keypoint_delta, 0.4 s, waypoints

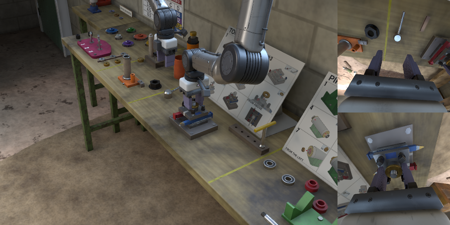R 85 717 1158, 0 100 0, -86 0 -50, 39. L -17 654 1383, -1 100 0, 52 0 -85, 52. Base. Camera 818, 0 55 84, 100 1 0

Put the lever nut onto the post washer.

R500500500510499506490499494 L500500500 B500500500
